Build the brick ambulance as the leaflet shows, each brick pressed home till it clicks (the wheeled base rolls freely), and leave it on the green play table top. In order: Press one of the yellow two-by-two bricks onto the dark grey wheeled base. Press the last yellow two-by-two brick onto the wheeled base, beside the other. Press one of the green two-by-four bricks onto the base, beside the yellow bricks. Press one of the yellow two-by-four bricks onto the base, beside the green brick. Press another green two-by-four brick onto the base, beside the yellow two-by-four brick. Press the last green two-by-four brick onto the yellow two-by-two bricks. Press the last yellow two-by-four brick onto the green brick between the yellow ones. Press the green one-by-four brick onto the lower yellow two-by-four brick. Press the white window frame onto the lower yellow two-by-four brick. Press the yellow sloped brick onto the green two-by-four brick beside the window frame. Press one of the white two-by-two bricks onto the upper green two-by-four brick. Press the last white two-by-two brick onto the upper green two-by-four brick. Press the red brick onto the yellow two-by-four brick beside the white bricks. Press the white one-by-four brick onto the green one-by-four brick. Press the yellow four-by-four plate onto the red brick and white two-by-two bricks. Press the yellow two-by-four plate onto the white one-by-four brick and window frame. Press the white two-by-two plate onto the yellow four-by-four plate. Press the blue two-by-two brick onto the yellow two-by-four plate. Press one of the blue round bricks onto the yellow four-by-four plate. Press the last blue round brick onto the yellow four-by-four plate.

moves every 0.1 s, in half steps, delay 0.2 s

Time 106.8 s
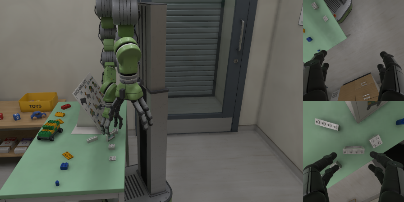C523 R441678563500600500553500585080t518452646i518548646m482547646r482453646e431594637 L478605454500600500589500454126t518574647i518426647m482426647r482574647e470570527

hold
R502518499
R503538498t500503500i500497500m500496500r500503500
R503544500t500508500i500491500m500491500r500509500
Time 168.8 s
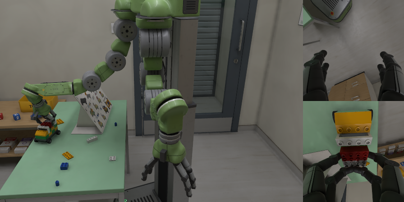C523 R346671576506592540402498519056t518467646i518539646m482505639r482495639e415608572 L511631402500600500589500454126t518574647i518426647m482426647r482574647e502595474

R501502502t500498500i500501500m500501500r500499500
R502500503t500499500i500501500m500501500r500499500
Rt500498500i500501500m500502500r500498500
R502496503t500492500i500508500m500517504r500483504
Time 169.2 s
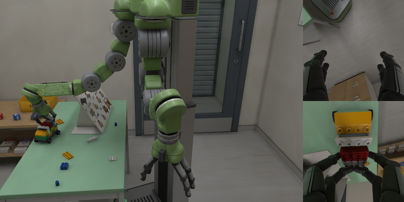C523 R346671575506591540402499519062t518464646i518542646m482507639r482493639e416608572 L510631402500600500589500454126t518574647i518426647m482426647r482574647e502595474

R501492502t500487500i500514500m500531506r500469506
R501478502498494501500t501491500i500510500m500531506r500469506
R503462498498486501500t501502500i500499500m500517503r500483503
R510454490497466500500t501500500i500499500m500512501r500488501
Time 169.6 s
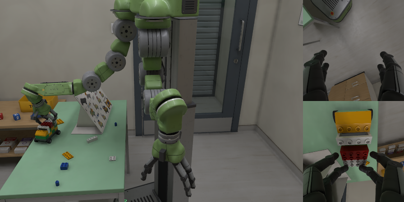C523 R346670576506591540402498519081t518454646i518551647m482528645r482473645e416608572 L510631403500600500589500454126t518574647i518426647m482426647r482574647e502595474

R516454481494444499500t500497500i500502500m500509500r500491500
R525460473493432497500t500497500i500503500m500508500r500492500
R530466466493430497500i500501500m500505500r500495500
R532474462493428497500i500497500
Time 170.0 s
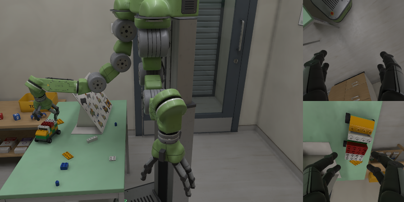C523 R348661572494593537401498489084t519452646i518552647m482544646r482456646e423610573 L510631403500600500589500454126t518574647i518426647m482426647r482574647e502595474

R534478461495428496500i500496500
R535482460494428495500i500496500
R537486462495428493500i500497500
R541490464495428493500
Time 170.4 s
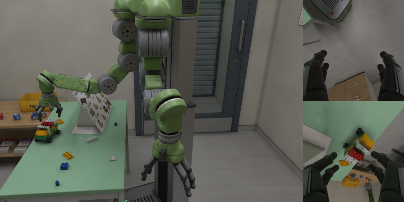C523 R354655564479594526420498441082t519452646i518550647m482548646r482453646e436613576 L510631403500600500589500454126t518574647i518426647m482426647r482574647e502595474

R543492467495430493500
R545496470497430492500
R549500472499428491500
R550504477499430491500
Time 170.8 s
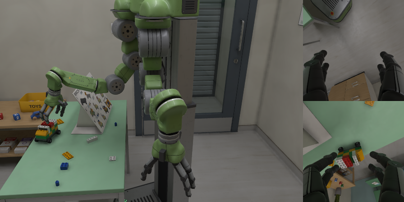C523 R362653555473596510460499408080t519452646i518548647m482548646r482452646e446615579 L510631402500600500589500454126t518574647i518426647m482426647r482574647e502595474

R550506481499430491500
R553510484499428491500
R553514489501428492500
R553516492503430493500
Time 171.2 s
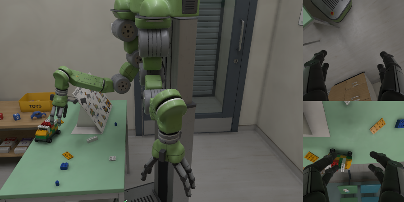C523 R373654550477597497511499401080t519452646i518548647m482548646r482452646e453615582 L510631402500600500589500454126t518574647i518426647m482426647r482574647e502595474

R553518494503428493500
R552520500504428492500
R551522503505428494500
R552524504505430494500
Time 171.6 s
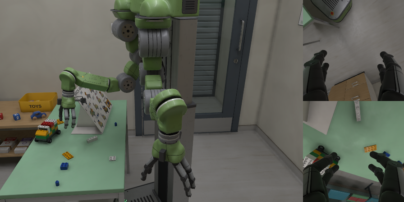C523 R384658548486598489560500420080t519452646i518548647m482548646r482452646e460614585 L510631403500600500589500454126t518574647i518426647m482426647r482574647e502595474

R552524507507430495500
R550526511507428495500
R550528511506428498500
R548530512506428498500
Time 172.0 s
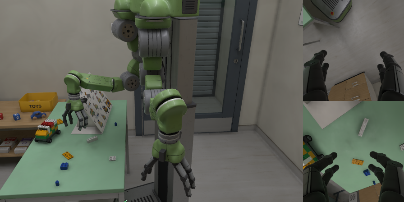C523 R395663548496599489592500460080t519452646i518548647m482548646r482452646e466613588 L510631403500600500589500454126t518574647i518426647m482426647r482574647e502595474

R546530516507428500500
R543532519507428500500
R543532519507430503500
R539534521507432503500
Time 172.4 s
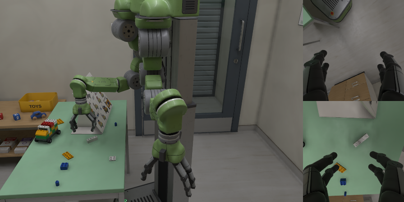C523 R405669551501600494599500512080t519452646i518548647m482548646r482452646e472612591 L510631403500600500589500454126t518574647i518426647m482426647r482574647e502595474

R535534522505436504500
R526528519504448502500
R518520514502464503500
R509510509501482502500
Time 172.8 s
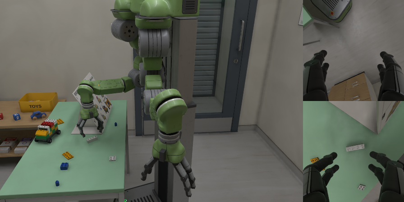C523 R413676555501600499582500557080t519452646i518548647m482548646r482452646e478611595 L510631403500600500589500454126t518574647i518426647m482426647r482574647e502595474

R502504503500494500500
hold
hold
hold
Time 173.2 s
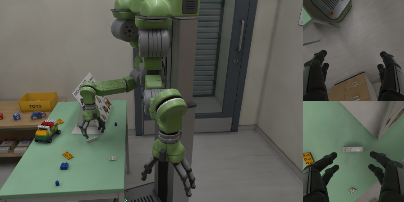C523 R415678556500600500575500566080t519452646i518548647m482548646r482452646e480610597 L510631403500600500589500454126t518574647i518426647m482426647r482574647e502595474

hold
R498526501
R497552502t500502500i500497500m500497500r500503500
R497556502t500508500i500492500m500491500r500509500
R498542501t500511500i500488500m500488500r500512500
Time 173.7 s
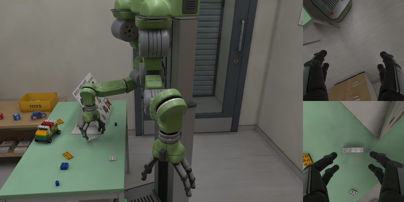C523 R415682556500600500575500566079t519452646i518548647m482548646r482452646e480611597 L510631403500600500589500454126t518574647i518426647m482426647r482574647e502595474

R501526502t500511500i500488500m500488500r500512500
R501516502t500511500i500488500m500488500r500512500
Rt500499500i500501500m500488500r500512500
R501506502t500502500i500495500m500498500r500502500
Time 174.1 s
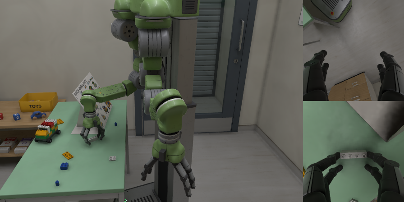C523 R414690556500600500575500566060t519462646i518539647m482535646r482465647e478614596 L510631403500600500589500454126t518574647i518426647m482426647r482574647e502595474

Rt500506499i500489499m500496499r500504499
Rt500511498i500484497m500493497r500507497
Rm500492498
Rt500513498i500483497m500492498r500508498
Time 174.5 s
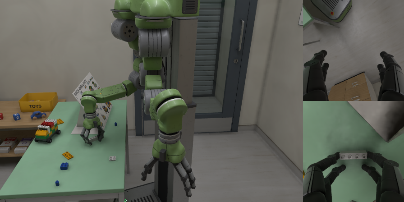C523 R414691556500600500575500566059t519462647i518538647m482528646r482472646e478614596 L510631403500600500589500454126t518574647i518426647m482426647r482574647e502595474

hold
R501502502
hold
R501500502
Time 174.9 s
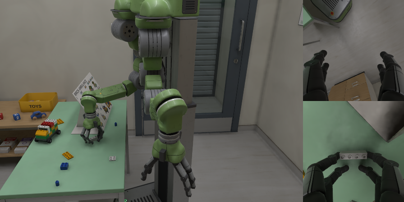C523 R414691556500600500575500566058t519463646i518537646m482519644r482481644e479614596 L510631403500600500589500454126t518574647i518426647m482426647r482574647e502595474

R501496502
R498492501
R494478499
R490468497
R479480491
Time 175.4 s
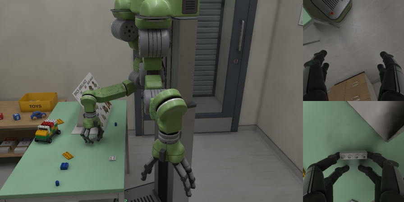C523 R414690556500600500575500566058t519463646i518537647m482519644r482481644e479614596 L510631403500600500589500454126t518574647i518426647m482426647r482574647e502595474

R466498487
R474504491
hold
hold
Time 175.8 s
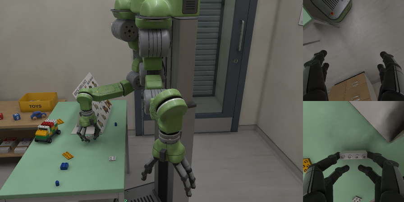C523 R409687554500600500575500566058t519463646i518537647m482519644r482481644e475614594 L510631403500600500589500454126t518574647i518426647m482426647r482574647e502595474

R501500502
R501498502
R501490502e500484500 L501490502
R500476500e500470500 L500474503
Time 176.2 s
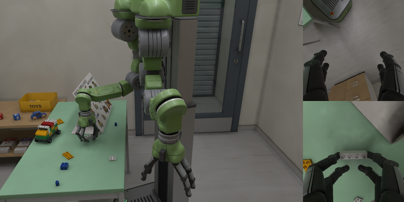C523 R409687554500600500575500566058t519463646i518537647m482519644r482481644e474614593 L510631403500600500589500454126t518574647i518426647m482426647r482574647e502595474

R500460500e500458500 L500458503e500462497
R500448500e500448500 L500448503e500452500
R500440503e500444500 L501440502e500442500
R500440503e501448502 L501440502e500440500
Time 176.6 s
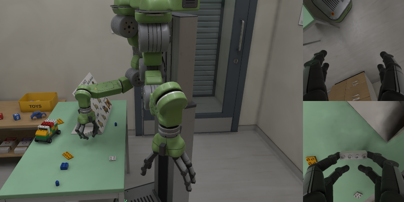C523 R409680554500600500575500566058t519463646i518537647m482519644r482481644e474609593 L510625403500600500589500454126t518574647i518426647m482426647r482574647e502591474

R501446502e501450502 L501444502e500444500
R501452502e500452500 L501452502e500452500
R501464502e500456500 L501462502e500464500
R498480501e499470498 L501478502e500480500
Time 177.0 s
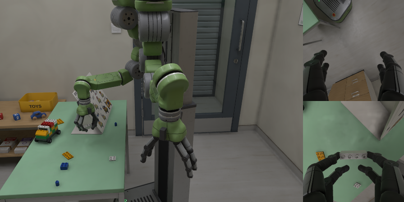C523 R409668554500600500575500566058t519463646i518537647m482519644r482481644e474598593 L510613403500600500589500454126t518574647i518426647m482426647r482574647e502579474

hold
hold
hold
R501498502
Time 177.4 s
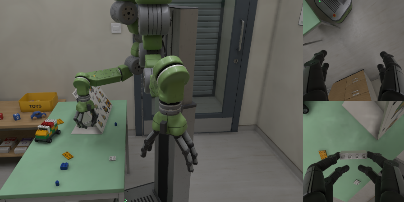C523 R409665554500600500575500566058t519463646i518537647m482519644r482481644e474591593 L510609403500600500589500454126t518574647i518426647m482426647r482574647e502574474

hold
B503499506
B509495521
B518490540
B524487552
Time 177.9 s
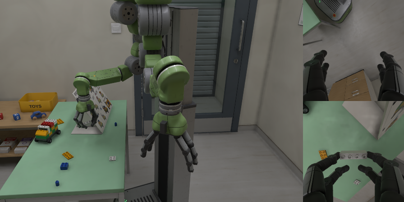C523 R408665554500600500575500567058t519463646i518537647m482519644r482481644e473591593 L511609403500600500589500455126t518574647i518426647m482426647r482574647e502574474

B526487555
B522488548
B515492533
hold
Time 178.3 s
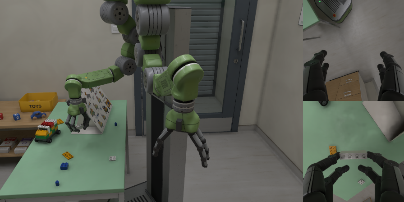C523 R398665542500600500565500576058t519463646i518537647m482519644r482481644e458591590 L520609407500600500594500467126t518574647i518426647m482426647r482574647e502574476

hold
hold
hold
hold
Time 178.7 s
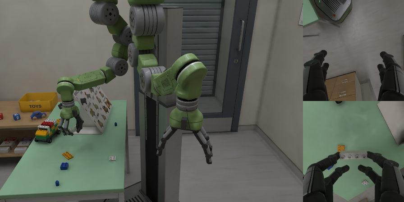C523 R394665537501600500561500580058t519463646i518537647m482519644r482481644e451591588 L523609408501600500596499473126t518574647i518426647m482426647r482574647e502574477

hold
L491498501
hold
hold
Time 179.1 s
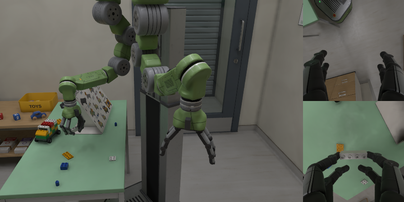C523 R395665537500600500561500580058t519463646i518537647m482519644r482481644e451591588 L525609408500600500596500473126t518574647i518426647m482426647r482574647e502574477

hold
R484496494500506500500
R461494486500514500500
R430494481500528500500
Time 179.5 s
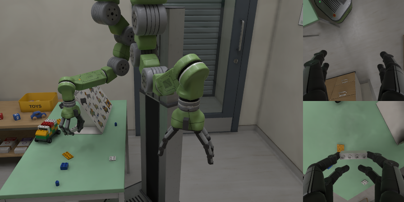C523 R395665537500600500561500580058t519463646i518537647m482519644r482481644e451591588 L524609408500600500596500473126t518574647i518426647m482426647r482574647e502574477

R408494482500542500500
R394492492500552500500
R391492509501554502500
R396494530501556502500
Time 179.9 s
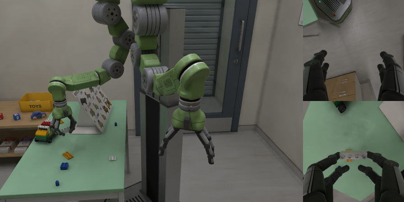C523 R382664533501600500575500566058t519463646i518537647m482519644r482481644e442593580 L524609408500600500596500473126t518574647i518426647m482426647r482574647e502574477

R403494550500556503500
R411500568500556503500
R422504580501554502500
R437510584501552502500
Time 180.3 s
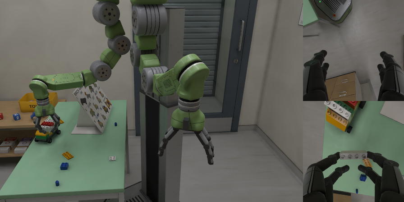C523 R360663538501600500595499531058t519463646i518537647m482519644r482481644e428593572 L524609408500600500596500473126t518574647i518426647m482426647r482574647e502574477

R453512582501548502500
R470512568501536502500
R482510550501526502500
R493508527501514502500
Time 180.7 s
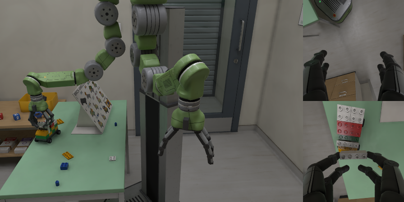C523 R345665555501600499600499494058t519463646i518537647m482519644r482481644e419593573 L524609408500600500596500473126t518574647i518426647m482426647r482574647e502574477

hold
hold
hold
R501502504490500503500
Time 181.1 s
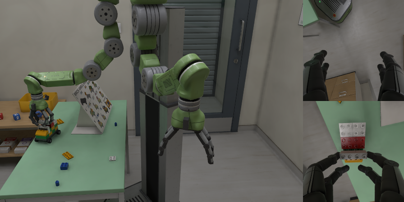C523 R343666562500600500598500481058t519463646i518537647m482519644r482481644e418593575 L524609408500600500596500473126t518574647i518426647m482426647r482574647e502574477

R500506510479500505500
R501508509483500504500
R501506504
hold
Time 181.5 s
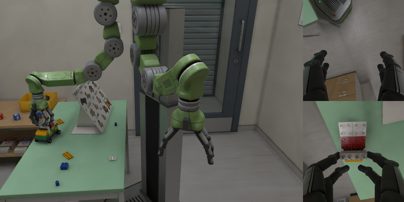C523 R342667562498600493598500482058t519463646i518537647m482519644r482481644e419594576 L524609408500600500596500473126t518574647i518426647m482426647r482574647e502574477

hold
R502500503
R502500506
R502500506
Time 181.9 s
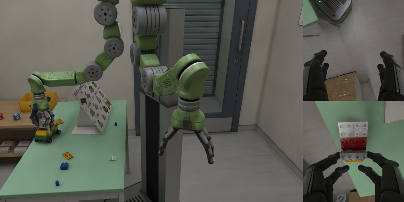C523 R342668562498599490598501482058t519463646i518537647m482519644r482481644e420594576 L524609408500600500596500473126t518574647i518426647m482426647r482574647e502574477

R502500503
R503504500504500499500
R502506499510500497500
R500510497515500497500
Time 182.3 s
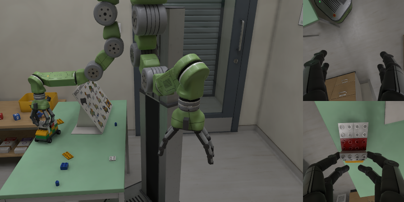C523 R343668563497599490598501482058t519463646i518537647m482519644r482481644e420594577 L524609408500600500596500473126t518574647i518426647m482426647r482574647e502574477

R498510497515500497500
hold
hold
hold
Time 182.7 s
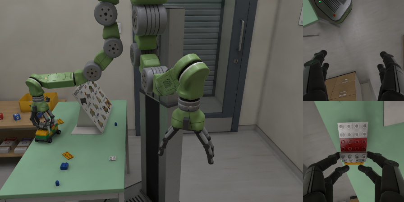C523 R343670563500600499598500482058t519463646i518537647m482519644r482481644e418594575 L524609408500600500596500473126t518574647i518426647m482426647r482574647e502574477

hold
hold
hold
hold
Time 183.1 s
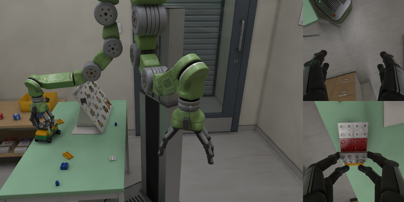C523 R342670563500600500598500482058t519463646i518537647m482519644r482481644e417594575 L524609408500600500596500473126t518574647i518426647m482426647r482574647e502574477

R503504500t500521495i500471493m500489496r500511496
R506510501t500532490i500456484m500475488r500525488
R506510501t500537487i500450479m500471485r500529485
R503506500t500539486i500447477m500478488r500522488
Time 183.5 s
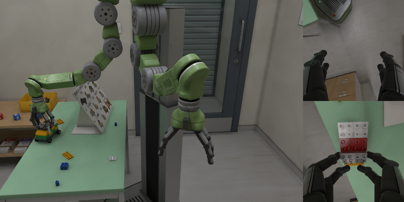C523 R343671562500600500598500482057t519464646i518537646m482514642r482487642e417594575 L524609408500600500596500473126t518574647i518426647m482426647r482574647e502574477

R498504501m500482491r500518491
hold
R497500502
R497500502
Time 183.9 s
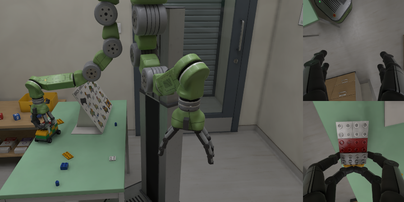C523 R343672562500600500598500482056t519465646i518538646m482505639r482495639e417594575 L524609408500600500596500473126t518574647i518426647m482426647r482574647e502574477

R500500503
R501502502
R504508502
R506514501
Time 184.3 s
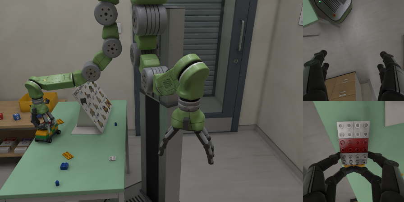C523 R342673563500600500598500482056t519465646i518538646m482505639r482495639e417594575 L524609408500600500596500473126t518574647i518426647m482426647r482574647e502574477

R507520503502500499500
R507524503
hold
hold
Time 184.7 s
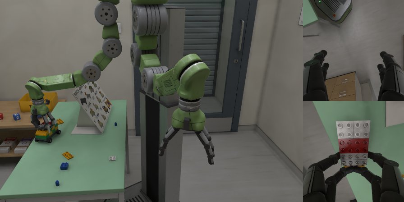C523 R342674563500600501598501482056t519466646i518538646m482505639r482495639e417595575 L524609408500600500596500473126t518574647i518426647m482426647r482574647e502574477

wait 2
R506508501t500529491i500458486m500486492r500514492
R503500500500500500500t500510498i500484498m500495498r500505498
R503500500t500499500i500500501m500501500r500499500
Rt500499500i500501500
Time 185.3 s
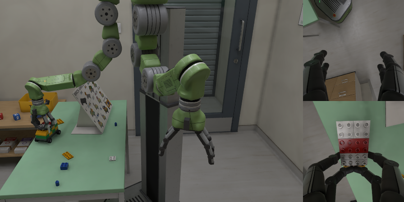C523 R342674562500600502598501482056t519465646i518538646m482505639r482495639e416594574 L524609408500600500596500473126t518574647i518426647m482426647r482574647e502574477

Rt500499500i500501500m500501500r500499500
R501498502t500499500i500502500m500502500r500498500
R501496502t500495500i500505500m500508502r500492502
R501494502t500489500i500510500m500524505r500476505
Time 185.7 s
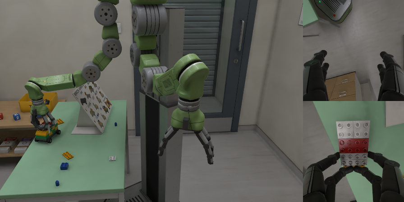C523 R343674562500600502598501482061t519462646i518540647m482507640r482493640e417595574 L524609408500600500596500473126t518574647i518426647m482426647r482574647e502574477

R501482502t500488500i500510500m500532506r500468506
R501468502t500494500i500506500m500527504r500472504
R501464502t500500501i500501500m500517502r500483502
R501468502t500504500i500498499r500492500
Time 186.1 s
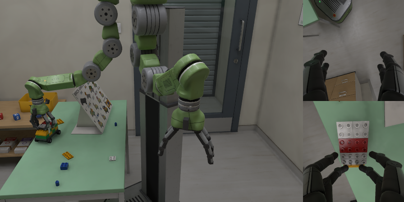C523 R343672562500600502598501482079t519453646i518548647m482527645r482473645e417594574 L524609408500600500596500473126t518574647i518426647m482426647r482574647e502574477

R501480502t500504500i500496500m500504500r500496500
Ri500496500
R500498500i500497500
Rm500501500
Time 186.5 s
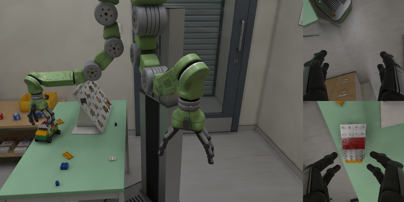C523 R343666562500600502598501482078t519454647i518548646m482543647r482456646e418593575 L524609408500600500596500473126t518574647i518426647m482426647r482574647e502574477

hold
hold
Rt500499501i500501501m500502501r500498501
Rt500491502i500508502m500509502r500491502
Rt500484502i500518502m500519502r500481502
